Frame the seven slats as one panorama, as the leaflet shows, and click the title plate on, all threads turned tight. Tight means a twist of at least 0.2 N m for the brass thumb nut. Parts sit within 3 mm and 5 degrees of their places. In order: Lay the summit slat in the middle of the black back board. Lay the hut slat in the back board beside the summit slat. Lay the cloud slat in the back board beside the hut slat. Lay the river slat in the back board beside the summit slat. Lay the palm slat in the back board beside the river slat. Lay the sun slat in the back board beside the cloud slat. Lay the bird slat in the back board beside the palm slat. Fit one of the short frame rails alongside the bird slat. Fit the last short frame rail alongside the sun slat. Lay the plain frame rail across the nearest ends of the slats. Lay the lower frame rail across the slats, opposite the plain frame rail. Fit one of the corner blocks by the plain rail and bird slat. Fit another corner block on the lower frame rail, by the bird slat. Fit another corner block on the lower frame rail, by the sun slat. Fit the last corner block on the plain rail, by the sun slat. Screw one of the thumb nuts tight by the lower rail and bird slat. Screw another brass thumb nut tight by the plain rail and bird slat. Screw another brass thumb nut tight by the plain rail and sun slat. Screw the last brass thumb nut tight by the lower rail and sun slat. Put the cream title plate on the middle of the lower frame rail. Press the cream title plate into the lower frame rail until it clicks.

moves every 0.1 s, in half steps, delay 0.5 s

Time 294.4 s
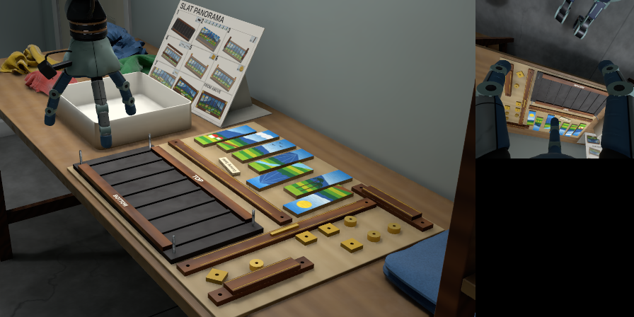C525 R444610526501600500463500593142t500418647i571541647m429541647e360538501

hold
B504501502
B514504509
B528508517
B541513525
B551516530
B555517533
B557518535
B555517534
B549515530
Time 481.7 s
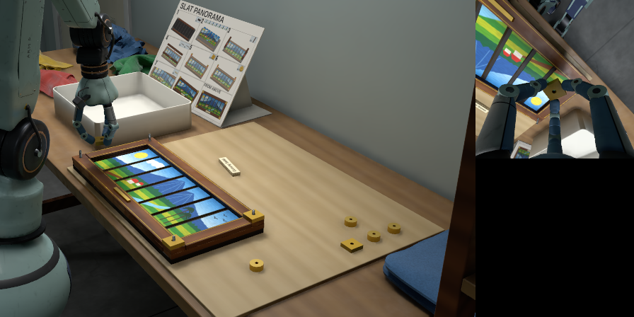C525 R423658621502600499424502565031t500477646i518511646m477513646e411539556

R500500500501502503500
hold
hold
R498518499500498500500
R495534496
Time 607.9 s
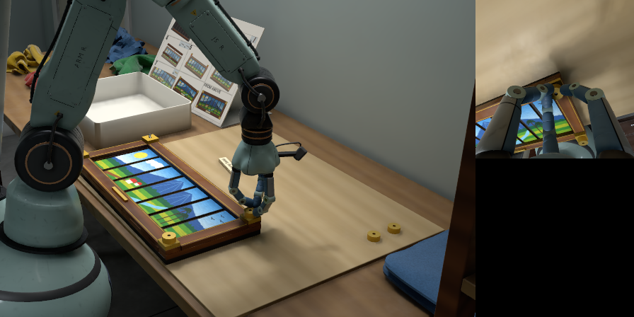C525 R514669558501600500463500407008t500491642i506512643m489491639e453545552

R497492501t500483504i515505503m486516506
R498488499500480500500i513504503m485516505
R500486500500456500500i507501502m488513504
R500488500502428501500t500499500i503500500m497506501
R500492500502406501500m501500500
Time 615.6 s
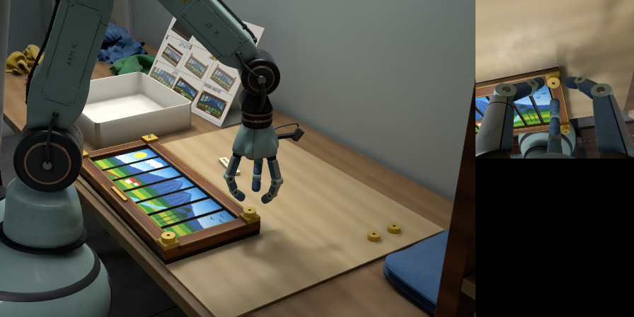C525 R515659558501600500484500401039t500472646i524513647m476514646e447542550

R619502492501466498500
R616504493499468497500
R605508494499474497500
R589520494501480498500
R560544495501488498500
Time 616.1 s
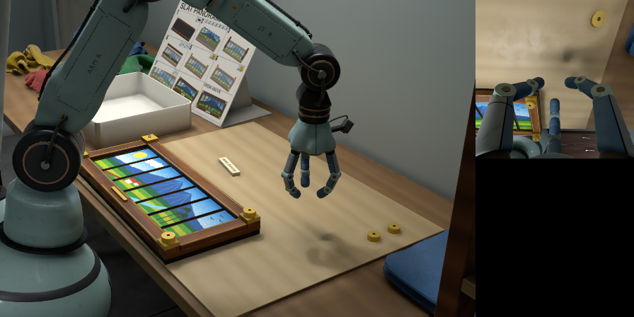C525 R543657556500600500510500400039t500472646i524513647m476514646e468552551

R529564499
R509562500
R500550500
R500528500
hold
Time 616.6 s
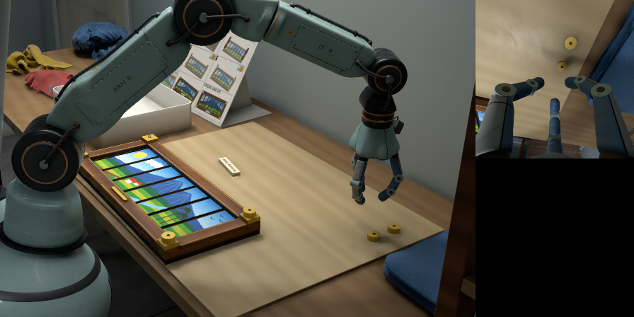C525 R572659554499600500536500407039t500472646i524513647m476514646e489571550

hold
hold
hold
R496504498
R492508498
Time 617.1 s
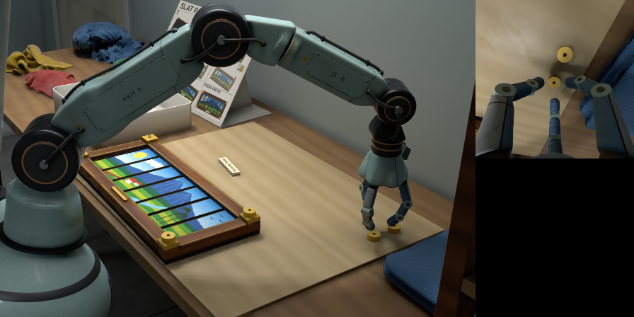C525 R576673554500600500538500407039t500472646i524513647m476514646e495578550

R494516499
R498522499
R500528500
R500530500
R500524500
R500516500
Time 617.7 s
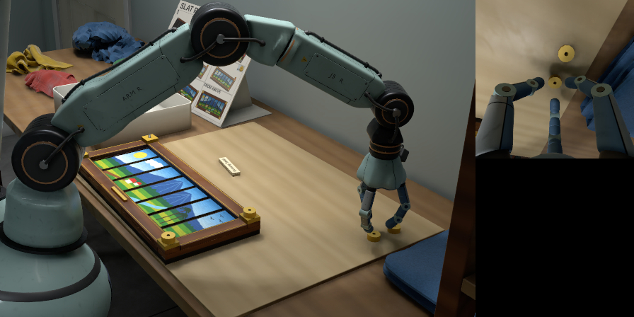C525 R575674553500600500537500407039t500472646i524513647m476514646e495578550

R500508500
hold
R500504500500500500500
hold
Ri501501501m500500501
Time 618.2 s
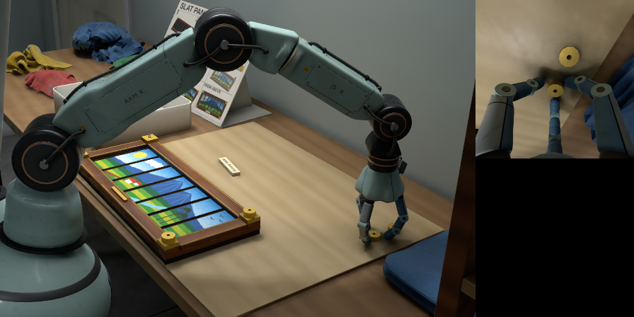C525 R575681553500600500537500407039t500472646i524513647m476514646e496580550

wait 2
Rt500505500i496498500m504498500
Rm504497500
R500506500i495498500
Rt500505500i496498500m504497500
Rt500504500i496498500m504498500
Rt500504500i496498500m504498500
Rt500505500i496498500m504498500
Ri496498500m504498500
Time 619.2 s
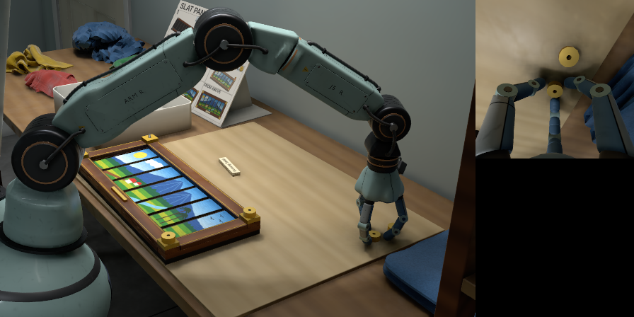C525 R575681553501600500538500407034t500476646i522512647m478513647e496580550

Rt500501499i498499499m502499499
Rt500504498i494496497m506496497
Rt500506496i491495495m509495495
Rt500506497
Ri492496497m508495497
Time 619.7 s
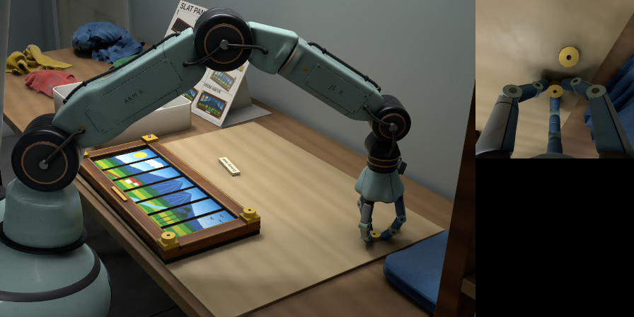C525 R575681553501600500537500407024t500481647i518510647m482510647e496580550

Ri493496497
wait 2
R500500500
R500496500
R500488500
R500478500
R500458500
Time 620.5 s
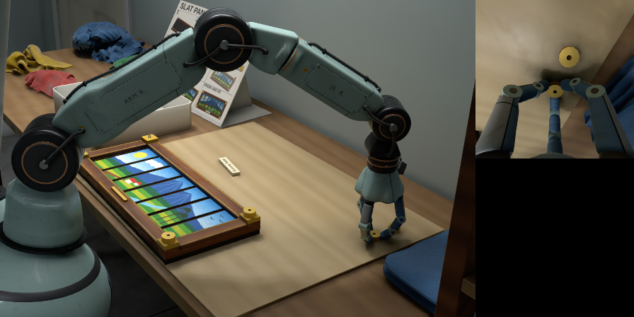C525 R575681553501600500537500407022t500482646i517509646m483510646e497580550

R500440500
R496422503500496500500
R489412510500490500500
R467434527500472500500
R444464544500452500500
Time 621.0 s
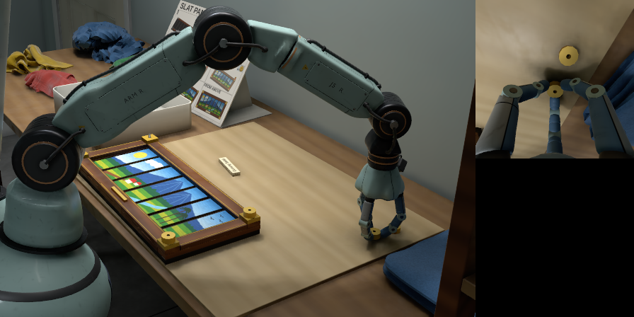C525 R575679553501600500537500407022t500482646i517509646m483510646e496579550

R424484561500428500500
R414496570499412502500
R411500571499404502500
R415500568499400502500
R420500562501400503500
